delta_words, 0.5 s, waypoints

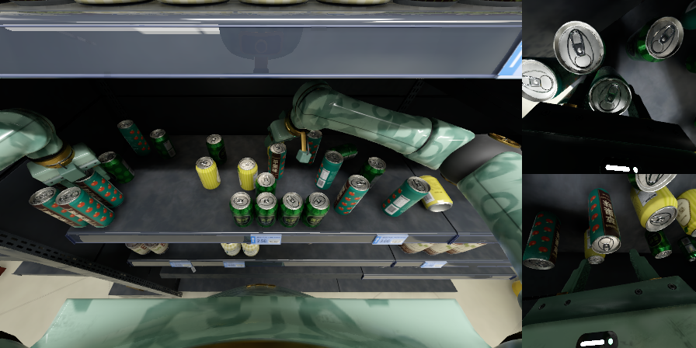R 56 345 427, -24 82 52, -91 -1 -42, 71. L -497 409 312, -15 98 14, 71 0 71, 57. Base. Head 0 50. Camera 525, 0 77 64, 100 0 0

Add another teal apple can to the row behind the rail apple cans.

R right 0 tipaway 0 L left 1 down 8 near 1 tipaway 1 open 14 B500500500 E499500
